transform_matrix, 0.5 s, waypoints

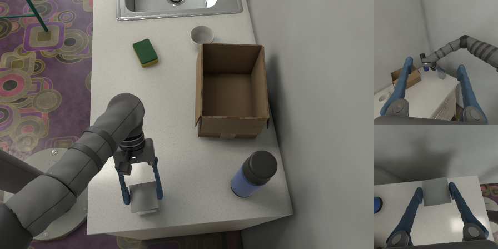R 527 -463 112, -20 -61 -77, -95 30 0, 72. L 358 -61 446, 42 -91 -7, -87 -38 -32, 124. Camera 565 -630 941, 18 33 -93, 89 -45 1
right matrix: -0.231 -0.953 -0.196 0.527 -0.730 0.303 -0.613 -0.463 0.643 0.001 -0.766 0.112; gripper: 0.072
left matrix: -0.263 -0.870 0.417 0.358 -0.194 -0.375 -0.906 -0.061 0.945 -0.320 -0.070 0.446; gripper: 0.124

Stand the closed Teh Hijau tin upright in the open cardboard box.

right matrix: -0.234 -0.953 -0.193 0.550 -0.724 0.304 -0.619 -0.452 0.648 -0.005 -0.761 0.193; gripper: 0.063
left matrix: -0.264 -0.870 0.417 0.358 -0.194 -0.375 -0.906 -0.061 0.945 -0.320 -0.070 0.446
